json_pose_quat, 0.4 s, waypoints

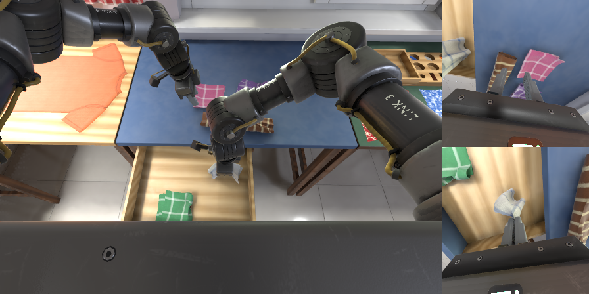R 411 -8 814, 19 3 -98, 98 -1 19, 2. L 621 90 904, 11 -20 -97, 99 7 10, 35. Base. Head 0 62. Camera 115 0 1486, 47 0 -88, 0 -100 0
{"right": {"position": [0.411, -0.008, 0.814], "rotation": [0.056, 0.706, 0.701, 0.080], "gripper": 0.002}, "left": {"position": [0.621, 0.090, 0.904], "rotation": [0.109, 0.681, 0.724, -0.034], "gripper": 0.035}, "base": [0.000, 0.000, 0.000], "head": [-0.001, 1.081]}

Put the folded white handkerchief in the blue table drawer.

{"right": {"position": [0.304, -0.006, 0.734], "rotation": [0.053, 0.707, 0.701, 0.077], "gripper": 0.003}, "head": [-0.004, 1.082]}
